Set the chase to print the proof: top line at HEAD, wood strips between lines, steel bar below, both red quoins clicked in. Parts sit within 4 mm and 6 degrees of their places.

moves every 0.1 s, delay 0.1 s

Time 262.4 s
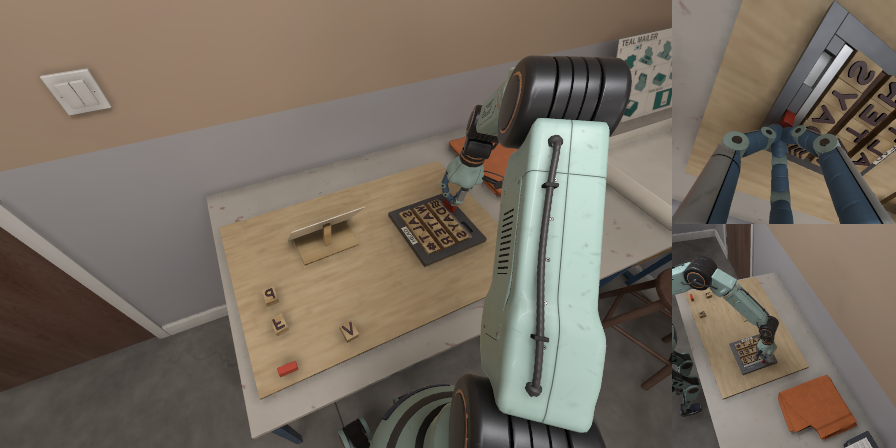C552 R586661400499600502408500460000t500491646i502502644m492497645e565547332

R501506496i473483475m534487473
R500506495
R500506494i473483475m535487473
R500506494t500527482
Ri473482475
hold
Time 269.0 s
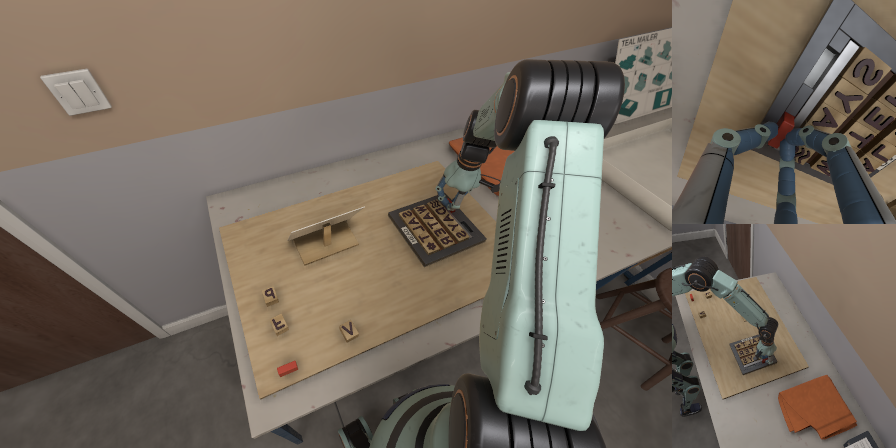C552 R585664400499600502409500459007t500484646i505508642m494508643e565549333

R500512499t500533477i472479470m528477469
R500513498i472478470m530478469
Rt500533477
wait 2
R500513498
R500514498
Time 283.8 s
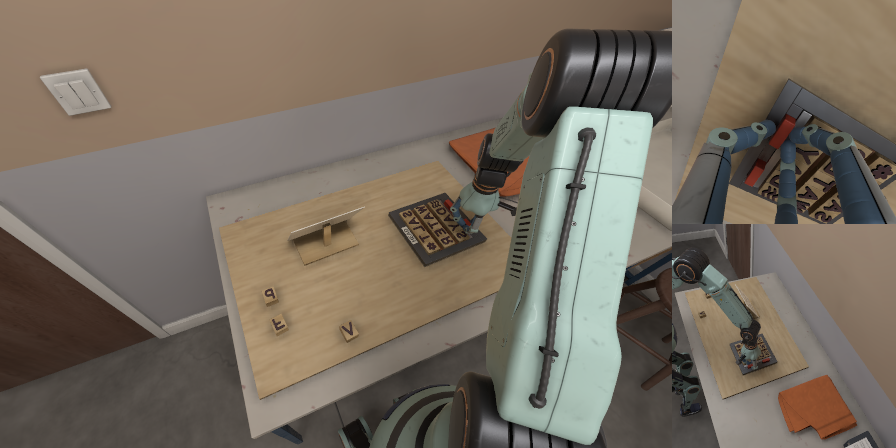C552 R593665381508600503408508461017t500480647i509511644m491511644e566538325

R500493499i501500500
R501484498500500501500t500496500i507502501m494502501
R503473492499500503500t500483500i520508502m481508502
R507465485499500504500t500482500i521508503m479508503
R510462479498500504500i517507502m483507502
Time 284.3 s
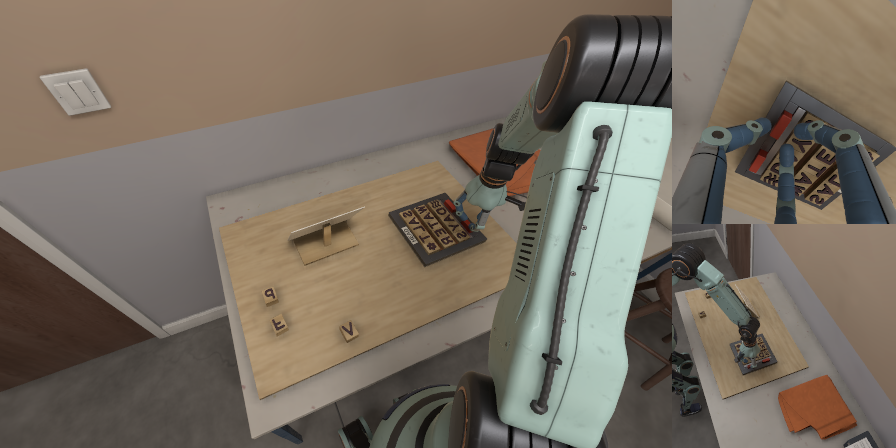C552 R594656379505600503408506461037t500470647i520515645m480515645e566534321

R511464476498500504500i510503501m490503501
R509469480499500503500
R507474484499500502500
R504483490
R503490495
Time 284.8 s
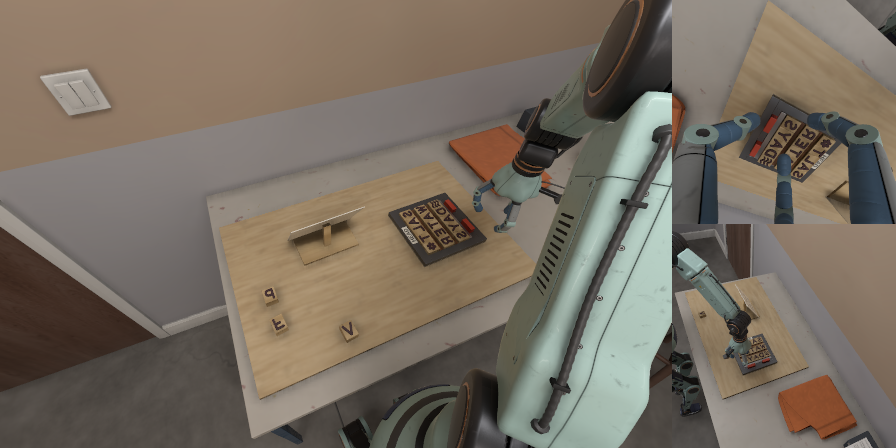C552 R598639369500600502408500461061t500461647i533519646m467519647e566523308

R502496498
hold
hold
hold
hold
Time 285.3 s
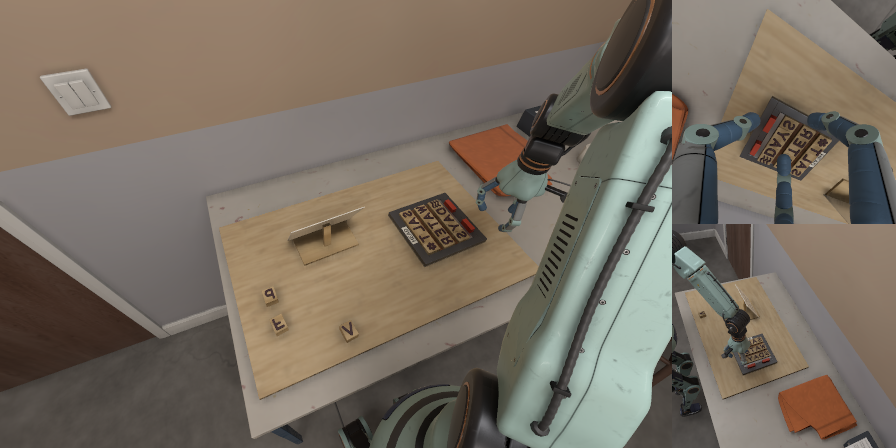C552 R599637367500600501408500461061t500461647i533519646m467519647e566522307

hold
hold
hold
hold
hold
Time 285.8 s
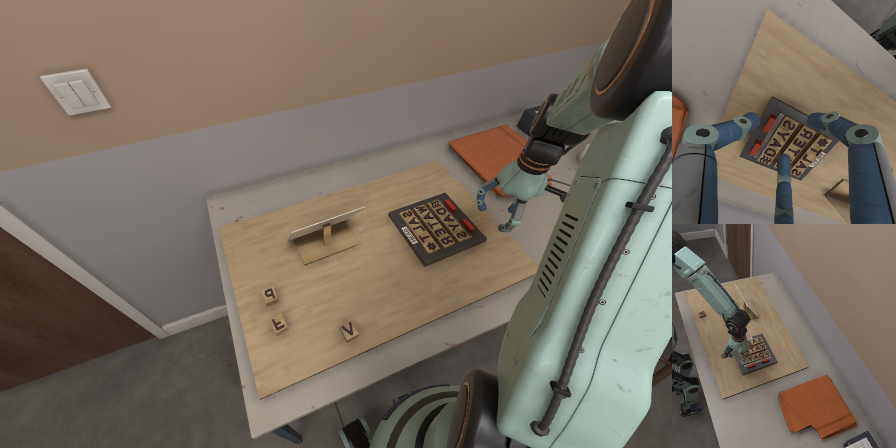C552 R599637368500600501408500461061t500461647i533519646m467519647e566522307

done
